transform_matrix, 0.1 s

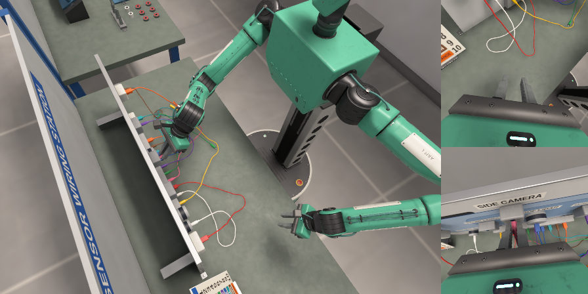R 686 14 321, 59 1 -81, 1 -100 0, 12. L 394 415 185, 37 -45 -81, -78 -63 0, 28. Base. Camera 754 498 1216, -26 -40 -88, -87 49 3
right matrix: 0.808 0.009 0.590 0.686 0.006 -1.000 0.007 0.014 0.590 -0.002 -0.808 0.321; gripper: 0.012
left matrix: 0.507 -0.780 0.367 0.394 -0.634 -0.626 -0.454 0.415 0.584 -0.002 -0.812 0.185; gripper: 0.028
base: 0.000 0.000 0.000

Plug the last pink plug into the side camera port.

right matrix: 0.792 0.012 0.610 0.695 0.005 -1.000 0.013 0.014 0.610 -0.007 -0.792 0.321; gripper: 0.000
left matrix: 0.509 -0.780 0.365 0.396 -0.634 -0.626 -0.455 0.415 0.583 0.000 -0.813 0.184
